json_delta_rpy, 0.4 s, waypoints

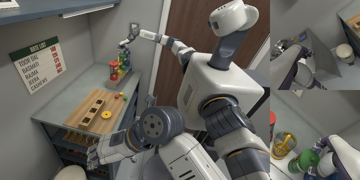R 526 -665 1106, 1 0 -100, 100 -8 1, 41, tips 15 19 124, 24 75 125, 6 75 125, -10 40 66, -21 39 60. L 400 310 1185, 0 0 -100, -100 0 0, 96, tips 15 12 123, 21 -106 124, 4 -106 125, -13 -107 122, -28 -104 102. Base. Camera 350 499 1589, 2 -79 -61, -99 -9 7

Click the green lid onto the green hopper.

{"right": {"position": {"x": 0.3, "y": -0.2, "z": -13.3}, "thumb": {"thumb_x": -0.1, "thumb_y": 0.3, "thumb_z": 0.0}, "index": {"index_x": -0.2, "index_y": -0.7, "index_z": 0.2}, "middle": {"middle_x": 0.0, "middle_y": 0.2, "middle_z": 0.1}, "ring": {"ring_x": -0.9, "ring_y": 0.0, "ring_z": 0.0}, "little": {"little_x": 0.3, "little_y": 0.4, "little_z": -0.3}}, "base": {"forward": -0.1, "left": -0.1, "turn_left": 0.0}}
